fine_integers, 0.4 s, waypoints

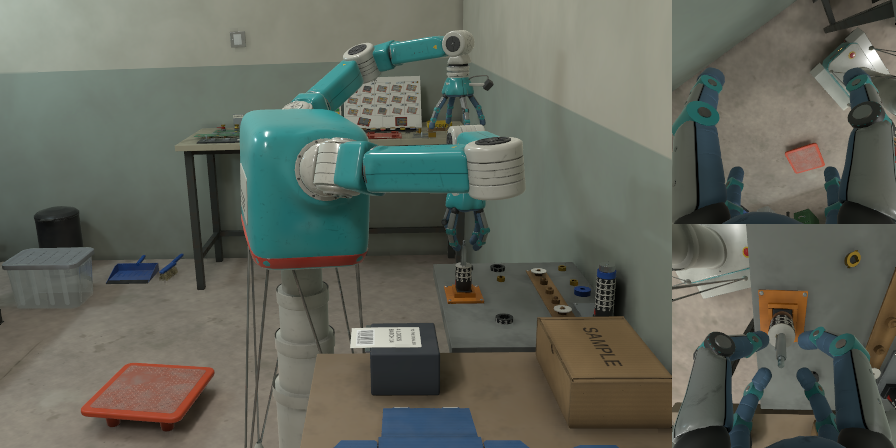R 322 -226 121, 0 -1 -100, 53 -85 0, 41, tips 0 -27 123, 26 0 123, 0 27 123, -27 0 123. L 489 275 296, 0 0 -100, 0 -100 0, 126, tips 0 73 123, 73 0 123, 0 -73 123, -73 0 123. Base. Camera -206 -1588 583, 18 95 -28, 98 -19 -4
32212,-22629,12059,30128,8730,-25,4115,0,-2741,12301,2632,0,12290,0,2714,12322,-2672,0,12282,48901,27450,29550,31403,23,-15,12610,0,7269,12313,7278,0,12309,0,-7276,12310,-7277,0,12310,0,0,0

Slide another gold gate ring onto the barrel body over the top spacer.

39615,-20004,14003,30208,8486,-46,4194,0,-2675,12293,2676,0,12289,0,2795,12320,-2731,0,12280,48906,27468,29537,31400,23,-16,12610,0,7273,12311,7280,0,12308,0,-7278,12309,-7280,0,12308,0,0,-3
